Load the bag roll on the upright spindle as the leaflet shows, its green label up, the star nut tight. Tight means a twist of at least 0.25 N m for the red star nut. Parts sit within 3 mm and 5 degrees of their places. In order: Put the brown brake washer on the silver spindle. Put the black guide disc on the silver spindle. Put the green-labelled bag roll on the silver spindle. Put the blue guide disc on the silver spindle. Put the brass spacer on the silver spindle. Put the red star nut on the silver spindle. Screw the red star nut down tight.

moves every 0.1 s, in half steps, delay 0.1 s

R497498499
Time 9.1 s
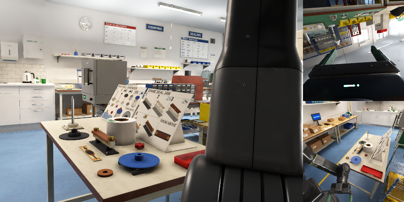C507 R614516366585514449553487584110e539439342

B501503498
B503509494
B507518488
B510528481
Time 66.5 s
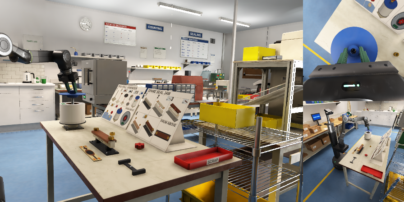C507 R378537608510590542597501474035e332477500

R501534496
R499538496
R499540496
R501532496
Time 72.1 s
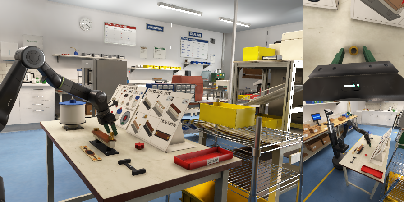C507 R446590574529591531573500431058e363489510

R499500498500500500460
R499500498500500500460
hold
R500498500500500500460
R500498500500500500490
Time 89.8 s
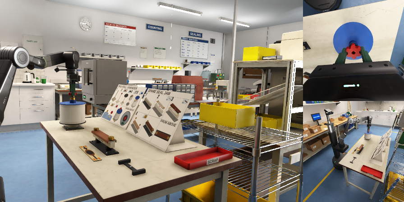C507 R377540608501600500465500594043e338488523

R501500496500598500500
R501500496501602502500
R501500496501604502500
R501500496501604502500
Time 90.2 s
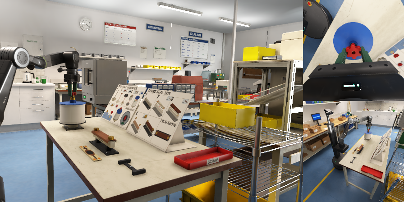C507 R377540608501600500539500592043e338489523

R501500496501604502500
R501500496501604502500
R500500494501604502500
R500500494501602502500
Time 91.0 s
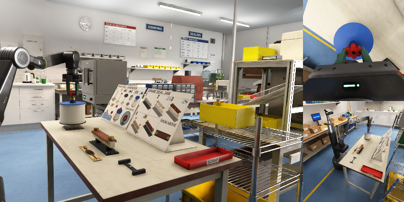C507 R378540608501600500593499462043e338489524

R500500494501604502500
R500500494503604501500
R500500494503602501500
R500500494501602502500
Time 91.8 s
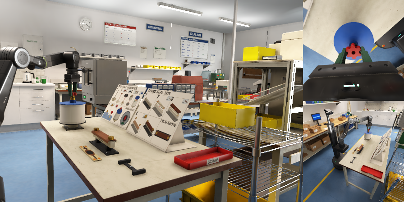C507 R378540608501600500463500407044e338489523

R498500494503602501500
R498500494503602501500
R498500494501602502500
R498500494501596502500
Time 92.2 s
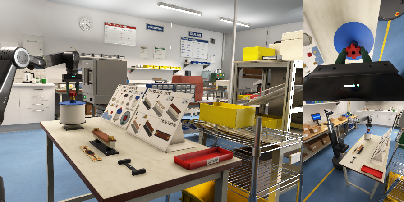C507 R378540608500600500409500459043e338489523

R498500494500582500500
R498500494500548500500
R498500494500518500500
hold
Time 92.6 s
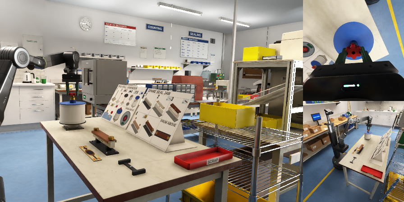C507 R377540607501600500400501497043e338489523

hold
R499498496
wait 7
R499498496500500500516
R499500496
R498500494500498500500
hold
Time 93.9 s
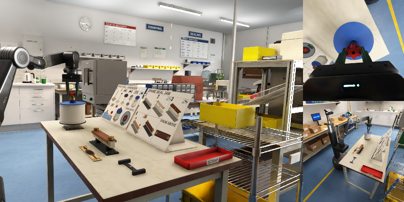C507 R377541607501600500400501496059e338489523

hold
hold
R501498497500494500500
R501498497500462500500
R499500498500428500500
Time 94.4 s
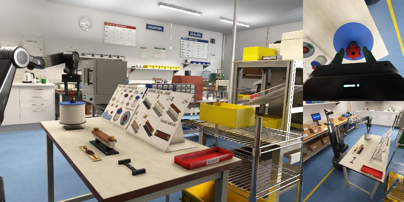C507 R377541607501600500400501490059e338489523

R499498498500408500500
R499498498500396500500
R499498496500392500500
R499498496500392500500
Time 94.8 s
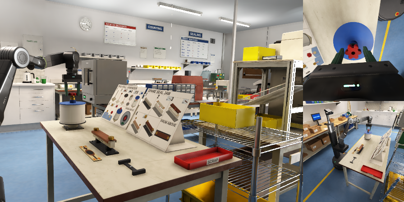C507 R377541607500600500432500427059e338488523

R499498498500392500500
R501498497500392500500
R501498496500392500500
R499498496499392498500
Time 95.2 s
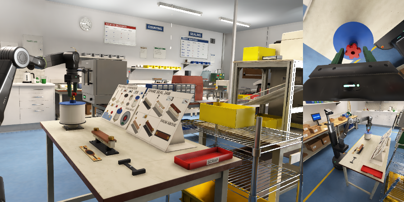C507 R377541607500600500508500400059e338488523

R499498498499392498500
R499498498500392500500
R499498498500392500500
R499498496500392500500
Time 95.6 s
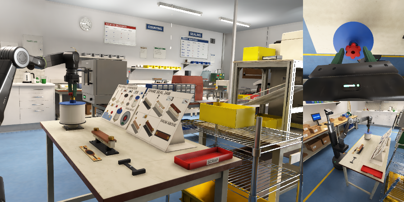C507 R377541607500600500579500438059e338488523

R499498496500392500500
R501498497499392498500
R499498498499392498500
R499498498500392500500
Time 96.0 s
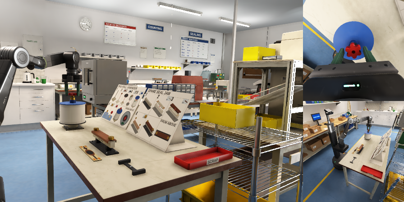C507 R377541607500600500599500516059e338489523

R499498496500392500500
R501498496499392498500
R499498498499392498500
R499498498500392500500
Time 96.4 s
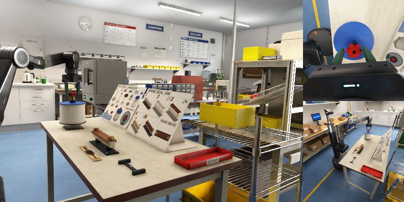C507 R377541607501600500555500584059e338489523

R499498498500392500500
R499498496500394500500
R499498496500402500500
R499498498502416499460
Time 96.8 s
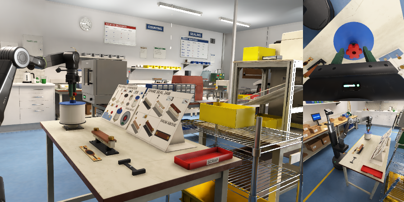C507 R377541607500600500477500597059e338489523

R501498497502448499460
R501498496500480500460
hold
R499498498500506500500
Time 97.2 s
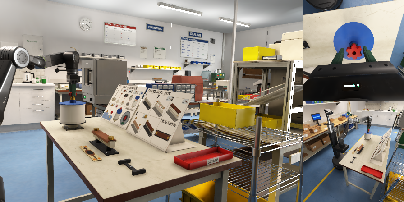C507 R377541607500600500447500585056e338488523

R499498496500538500460
R501498496500572500490
R501498496500594500490
R500498494500606500490
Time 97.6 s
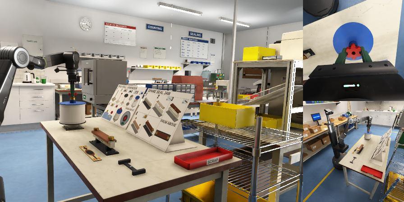C507 R377541608500600500481500598043e338488523

R500498494500610500500
R502498493501610502500
R502498493501610502500
R502498493500612500500
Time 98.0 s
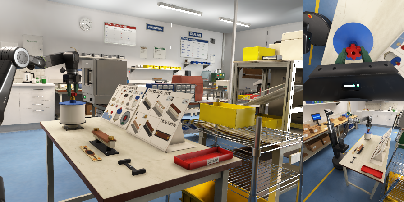C507 R377541608500600500559500581043e338489523

R501498491500612500500
R499498492501610502500
R499498492501610502500
R499498492500610500500
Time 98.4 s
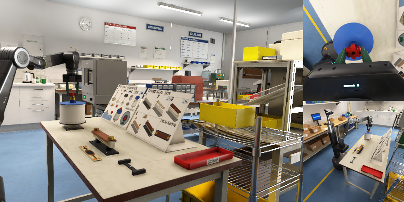C507 R377541608500600501599500511043e338488523

R499498492501612502500
R499498492501612502500
R499498492501610502500
R497498492501610502500
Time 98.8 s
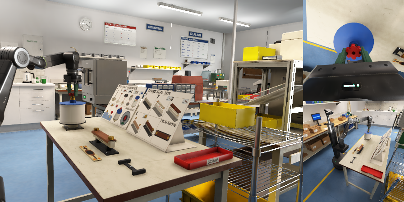C507 R378541608501600500575500434043e338488523

R497498492501610502500
R497498492501610502500
R497498492503610501500
R497498492503610501500
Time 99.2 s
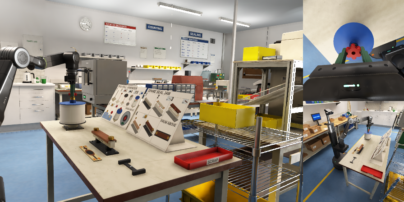C507 R378541608501600500502500400043e338489523

R497498492503610501500
R498498494503612501500
R498498494503612501500
R498498494503608501500
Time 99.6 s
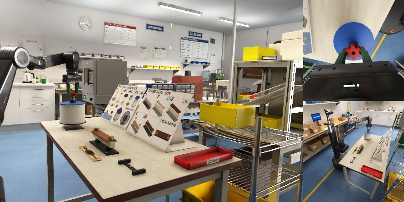C507 R378541607501600500427500432043e338489523

R498498494503600501500
R499498496503588501500
R499498496500554500500
hold
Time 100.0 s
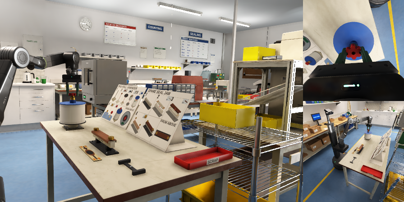C507 R377541607500600500400500493043e338489523

hold
hold
R499498496500500500516
hold
R499498496500498500500
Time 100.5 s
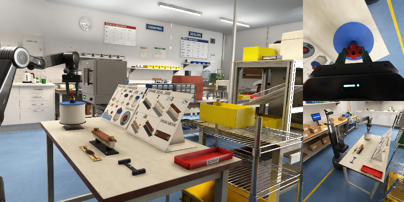C507 R377541607500600500400500496044e338488523

hold
hold
R499498498500494500500
R499498498500464500500
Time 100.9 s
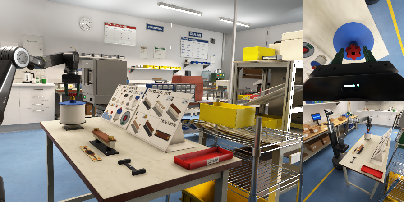C507 R377541607500600500400500493059e338489523

R499498496500430500500
R501498496500408500500
R501498497500396500500
R499498498500392500500
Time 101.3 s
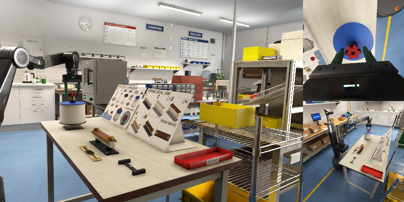C507 R378541607500600500425500434059e338489523

R499498498500392500500
R499498496500392500500
R499498496499392498500
R499498496501392497500
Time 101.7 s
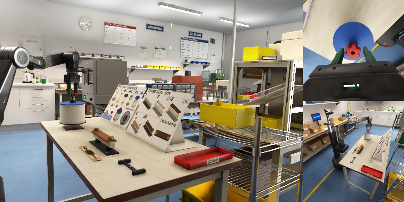C507 R377541607500600500497500400059e338488523

R499498498500392500500
R501498497500392500500
R499500498500392500500
R499498496499392498500
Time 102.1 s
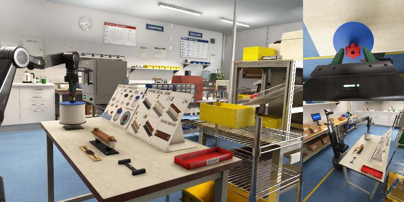C507 R377541607500600500572500430059e338488523

R499498498499392498500
R499498498500392500500
R501498497500392500500
R501498496499392498500
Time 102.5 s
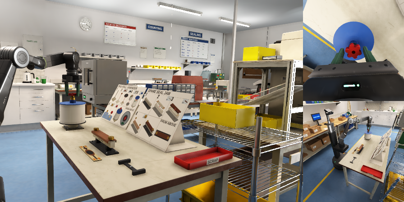C507 R377541607500600500600500506059e338488523

R499498496499392498500
R499498498500392500500
R499498498500392500500
R499498498499392498500
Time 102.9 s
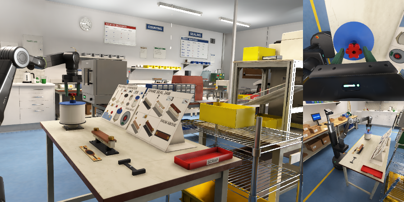C507 R377541607500600500563500577059e338489523

R499498496499392498500
R499498496500392500500
R499498498500394500500
R499498498502400499500
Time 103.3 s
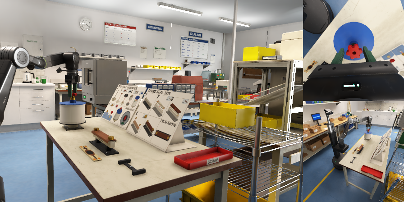C507 R377541607500600500486500599059e338489523

R499498496500414500460
R501496496500450500460
R501498497500482500460
hold
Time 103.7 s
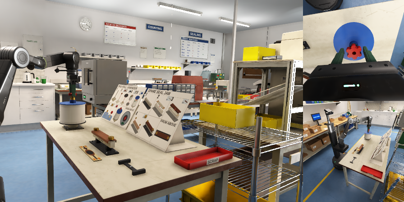C507 R377541607500600500447500585047e338488523

R499498496500506500460
R501498496500538500490
R501498496500572500490
R500498494500594500490
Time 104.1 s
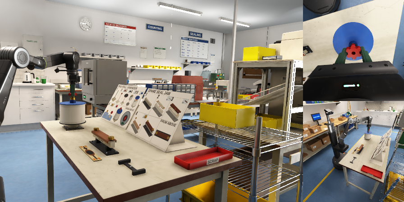C507 R377541608500600500472500596043e338488523

R500498494500606500500
R500498494500610500500
R500498494500612500500
R502498493500612500500
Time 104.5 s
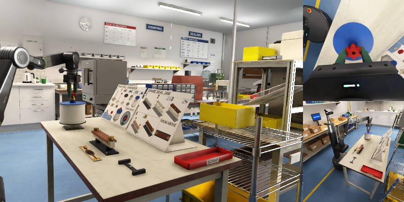C507 R377541608500600500550500586043e338489523

R502498493501610502500
R499498492501610502500
R499498492500612500500
R499498492500612500500
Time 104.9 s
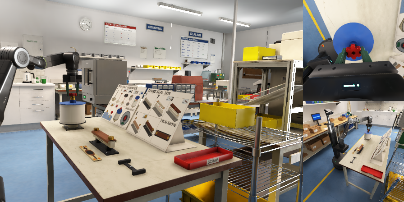C507 R377541608501600500598499521043e338488523

R499498492501612502500
R499498492501610502500
R499498492501610502500
R499498492501612502500
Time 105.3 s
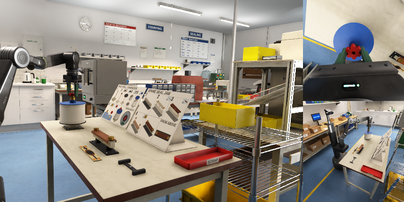C507 R378541608501600500582499442043e338488523

R497498492501612502500
R497498492501610502500
R497498492503610501500
R497498492503612501500
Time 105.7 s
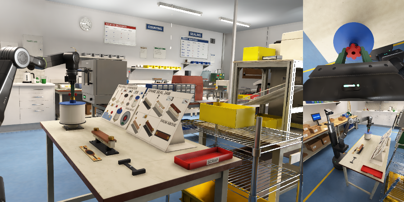C507 R378541608501600500512500401044e338489523

R497498492503612501500
R498498494503610501500
R498498494503610501500
R498498494503610501500
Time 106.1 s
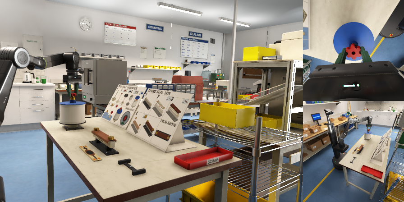C507 R378541608501600500435500424043e338489523

R498498494503610501500
R498498494503602501500
R498498494503588501500
R498498494500554500500
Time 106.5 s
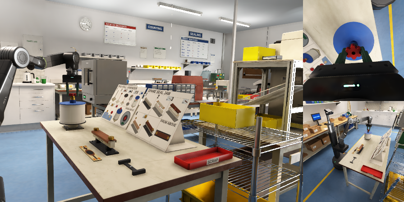C507 R377541607501600500401501489044e338488523

hold
R499498496500504500500
hold
R499498496500500500516
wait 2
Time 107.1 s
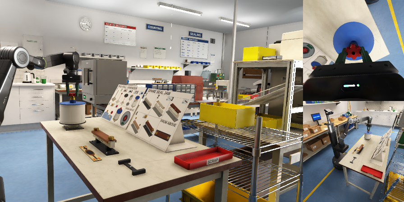C507 R377541607501600500400501496043e338488523

R499498496500500500500
hold
R499498496
R499498496500494500500
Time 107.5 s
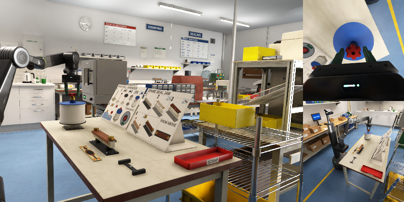C507 R377541607501600500400501496059e338488523

R499498498500462500500
R499498498500428500500
R501498497500408500500
R501498496500398500500
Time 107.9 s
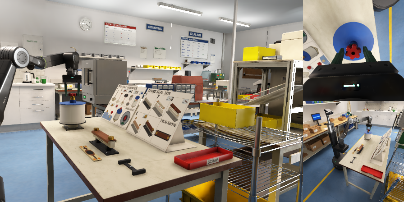C507 R377541607500600500413500451059e338488523

R499498496500392500500
R499498498499392498500
R499498498499392498500
R499498498500392500500
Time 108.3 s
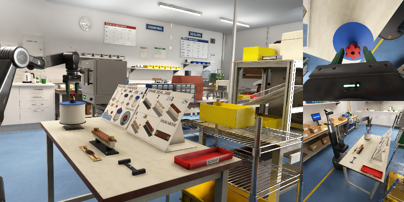C507 R377541607501600500477500403059e338488523

R499498496500392500500
R501498496500392500500
R499498498500392500500
R499498498499392498500
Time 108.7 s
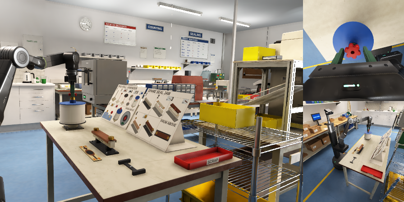C507 R377541607500600500556500417059e338488523

R499498498499392498500
R499498496500392500500
R501500496500392500500
R501498497499392498500
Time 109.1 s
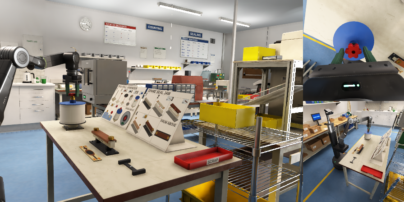C507 R377541607500600500599500485059e338488523

R499498498499392498500
R497498499500392500500
R499498496500392500500
R501498496499392498500
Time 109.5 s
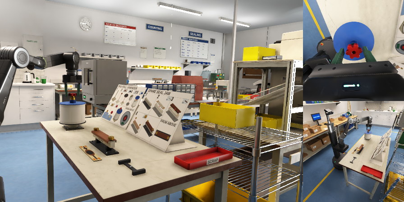C507 R377541607500600500578500562059e338488523

R499498498499392498500
R499498498500392500500
R499498498500392500500
R501498496500394500500
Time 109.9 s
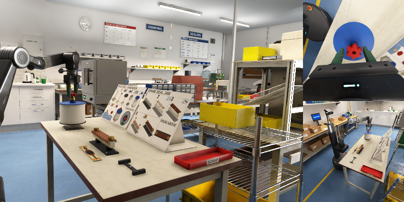C507 R377541607500600500507500600059e338489523

R499498496500400500500
R499498498502414499460
R499498498502448499460
R499498496500482500460
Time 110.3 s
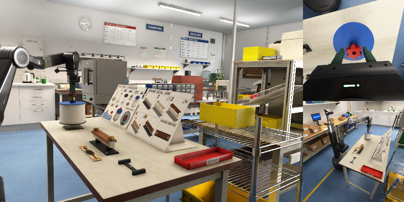C507 R377541607500600500449500586059e338488523

hold
R499498498500506500500
R501498496500538500460
R502498495500572500490
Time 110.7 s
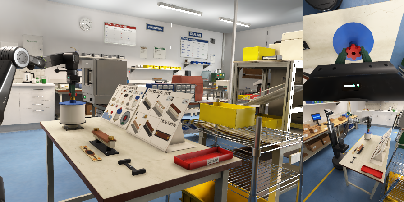C507 R377541607500600500458500591043e338488523

R502498495500594500490
R502498495500606500490
R502498495500610500500
R502498493500610500500
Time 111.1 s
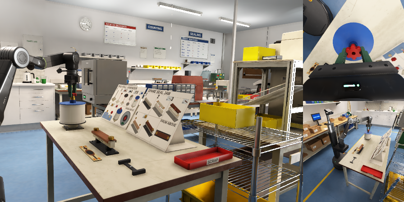C507 R377541608500600500532500595043e338489523

R502498493501610502500
R502498493503612501500
R501498491500612500500
R501498491500610500500
